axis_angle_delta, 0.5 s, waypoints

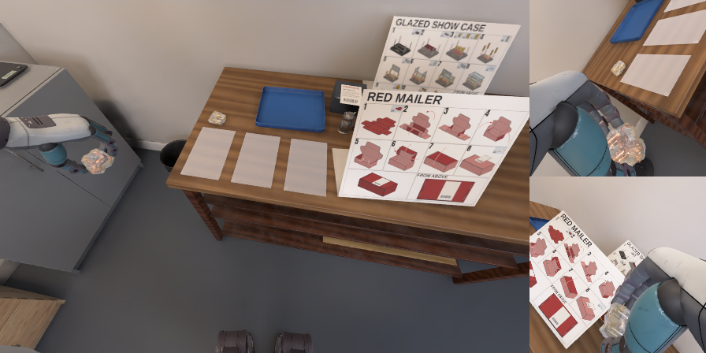R 348 -610 1128, 29 -1 -96, 91 32 27, 45, tips 21 24 153, 30 86 155, 6 92 155. L 525 434 932, 15 13 -98, -80 60 -5, 47, tips 21 -20 153, 30 -90 154, 6 -83 154. Base. Camera 216 2 1345, 54 2 -84, 3 -100 0

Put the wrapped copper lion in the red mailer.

right position: 0.0 0.0 0.1; rotation: -0.52 0.23 0.82 0.3; gripper: 3.1; thumb: 0.2 1.8 -0.3; index: 0.0 -1.0 -0.2; middle: -0.1 -0.7 -0.2
left position: 5.0 -9.4 6.2; rotation: 0.04 -0.07 -1.00 13.5; gripper: 3.2; thumb: 0.1 -2.2 -0.4; index: 0.0 1.4 -0.3; middle: 0.0 0.8 -0.3
base: 0.0 0.0 0.0
